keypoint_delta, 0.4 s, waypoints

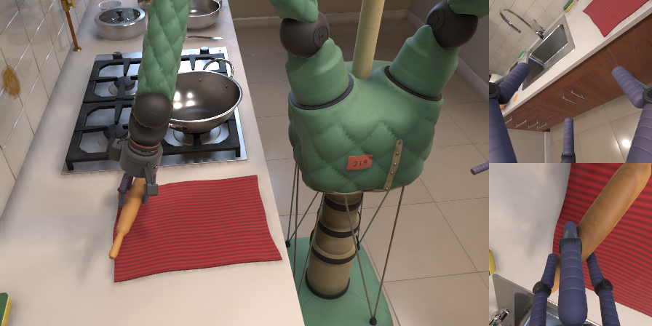R -262 712 736, -32 95 -1, 54 19 82, 48. L 435 555 588, -93 33 -18, -11 23 97, 102. Camera 1704, -1 64 77, 100 1 0

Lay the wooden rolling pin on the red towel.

R603524502519504492493500485 L500500500499500500499500500
